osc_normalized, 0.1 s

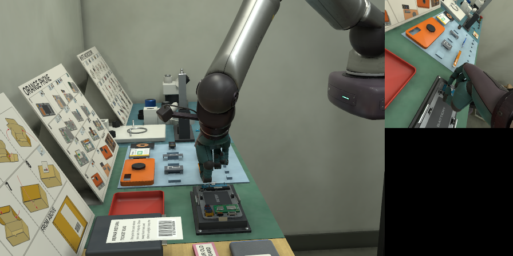R 515 218 34, 0 10 -99, 2 -99 -10, 1, tips 18 34 106, 19 56 108, 7 44 67, -10 41 59, -22 40 54. Base. Camera 589 1148 406, -5 -97 -25, -100 6 -2

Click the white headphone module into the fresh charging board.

[-0.002, 0.002, -0.002, -0.001, 0.001, -0.021, 0.99, 0.000, 0.000, 0.000, 0.000, 0.000, 0.000, 0.000, 0.000, 0.000, 0.000, 0.000, 0.000, 0.000, 0.000, 0.000, 0.000, 0.000, 0.000]
